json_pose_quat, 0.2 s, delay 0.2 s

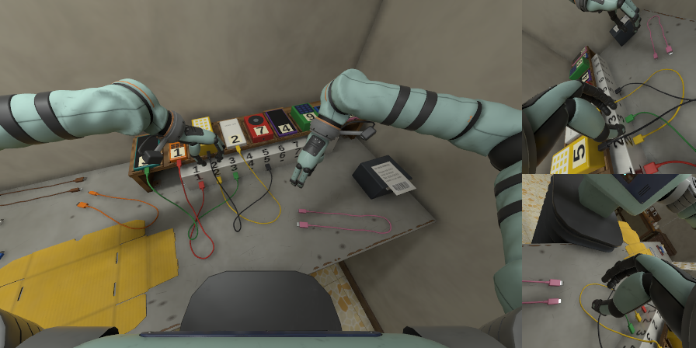R 377 -110 169, 0 0 -100, -72 69 0, 30, tips 13 18 104, 20 61 105, 6 60 106. L 422 132 186, 0 0 -100, -49 87 1, 26, tips 13 -21 105, 20 -59 105, 5 -59 105. Base. Head 0 48. Camera 123 0 534, 59 0 -81, 0 -100 0
{"right": {"position": [0.377, -0.110, 0.169], "rotation": [0.000, -0.391, 0.921, -0.002], "gripper": 0.030, "thumb": [0.013, 0.018, 0.104], "index": [0.020, 0.061, 0.105], "middle": [0.006, 0.060, 0.106]}, "left": {"position": [0.422, 0.132, 0.186], "rotation": [0.002, 0.253, -0.967, -0.002], "gripper": 0.026, "thumb": [0.013, -0.021, 0.105], "index": [0.020, -0.059, 0.105], "middle": [0.005, -0.059, 0.105]}, "base": [0.000, 0.000, 0.000], "head": [-0.001, 0.839]}

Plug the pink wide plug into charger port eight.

{"right": {"position": [0.351, -0.115, 0.147], "rotation": [0.001, -0.518, 0.855, -0.003], "thumb": [0.014, 0.019, 0.104], "middle": [0.005, 0.060, 0.106]}, "left": {"position": [0.423, 0.121, 0.174], "rotation": [0.001, 0.305, -0.952, -0.002], "thumb": [0.013, -0.020, 0.105], "index": [0.020, -0.059, 0.106], "middle": [0.005, -0.059, 0.106]}}
